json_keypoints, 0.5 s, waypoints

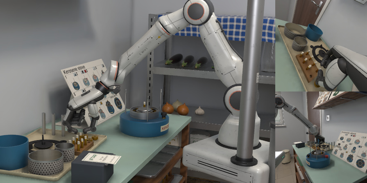R 578 347 51, 3 6 -100, 54 84 7, 6, tips 24 46 155, 25 86 157, 9 62 105, -14 57 93, -30 55 84. Base. Camera -789 1433 607, 68 -70 -21, -72 -70 2
{"arm": {"points": [575.2, 339.2, 171.0, 571.4, 335.5, 50.4, 585.6, 357.6, 52.1], "thumb": [24.0, 46.3, 154.8], "index": [25.5, 86.4, 156.9], "middle": [9.2, 61.6, 105.0], "ring": [-14.0, 57.4, 93.3], "little": [-30.1, 55.2, 84.3]}, "base": [0.0, 0.0, 0.000]}

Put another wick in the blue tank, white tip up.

{"arm": {"points": [575.5, 339.0, 159.8, 572.1, 335.4, 39.2, 586.2, 357.4, 41.0], "thumb": [23.9, 46.3, 154.8], "index": [25.3, 86.5, 157.1], "middle": [9.2, 61.0, 104.4], "ring": [-14.1, 57.4, 93.5], "little": [-29.7, 55.1, 84.2]}, "base": [0.1, -0.1, 0.000]}
